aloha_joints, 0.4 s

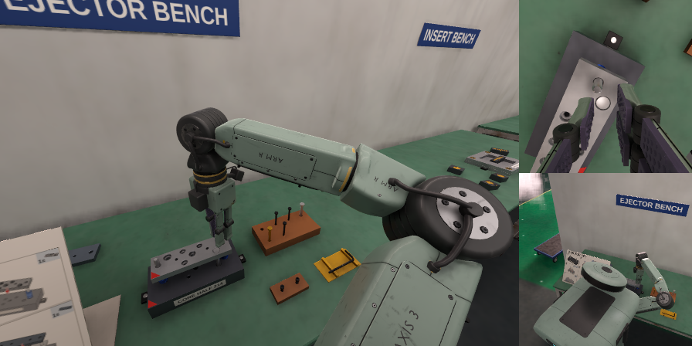R joints 71 114 -65 117 -57 99 109, 590 -23 146, 0 0 -100, -81 -58 0, 21. Torso joints 590. Base. Camera 243 -24 496, 84 -24 -49, -27 -96 0
[1.232, 1.987, -1.139, 2.050, -0.995, 1.727, 1.906, 0.17, 0.590, 0.000, 0.000, 0.000]

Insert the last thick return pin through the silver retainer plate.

[1.301, 1.911, -1.172, 1.911, -1.109, 1.805, 1.583, 0.23, 0.590, 0.000, 0.000, 0.000]
